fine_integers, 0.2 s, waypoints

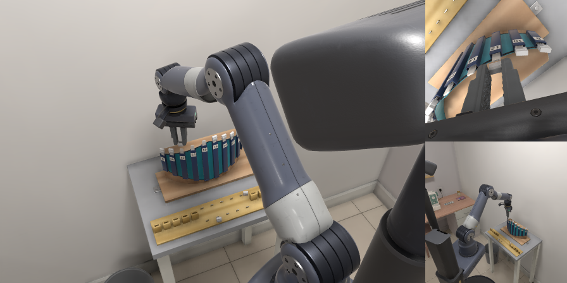R 602 -120 216, 0 0 -100, 80 60 0, 16. Base. Camera -66 370 976, 53 -50 -68, -71 -70 -4
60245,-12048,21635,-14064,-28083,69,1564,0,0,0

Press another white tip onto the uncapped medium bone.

60282,-12232,20860,-14177,-27998,-56,0,3,1,0
